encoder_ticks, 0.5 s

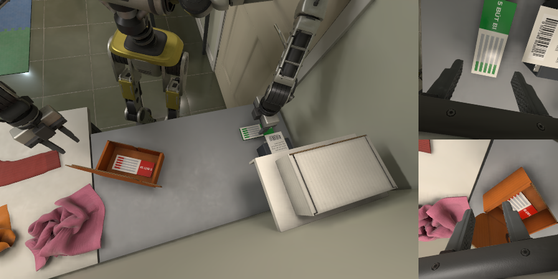R joints 65 42 -74 107 72 -74 1, 450 -96 151, 17 31 -94, -87 48 0, 41. L joints 43 113 -82 116 84 -52 -56, 200 520 103, -3 8 -100, 90 43 0, 71. Torso joints 451. Base. Camera 563 315 757, -36 4 -93, -19 98 11
2784,2522,1212,3270,2863,1206,2063,41,2534,3329,1112,3373,3005,1454,1412,71,451,0,0,2048

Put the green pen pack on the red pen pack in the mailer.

2785,2522,1211,3270,2863,1205,2063,41,2508,3268,1073,3331,2962,1505,1443,71,451,0,0,2048
